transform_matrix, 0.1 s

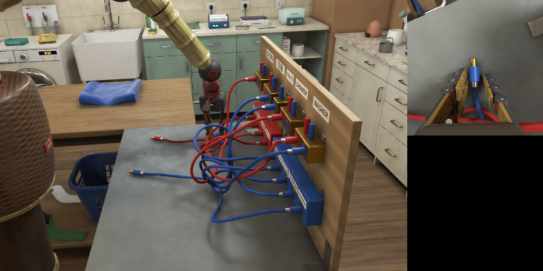R 722 333 25, 7 19 -98, 94 -34 0, 30. Base. Camera 593 -995 664, 5 90 -44, 100 -8 -4
matrix: 0.334 0.940 0.072 0.722 0.920 -0.342 0.192 0.333 0.205 0.002 -0.979 0.025; gripper: 0.030
base: 0.000 0.000 0.000

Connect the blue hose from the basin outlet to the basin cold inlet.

matrix: 0.334 0.940 0.072 0.722 0.920 -0.342 0.191 0.333 0.204 0.002 -0.979 0.023; gripper: 0.000
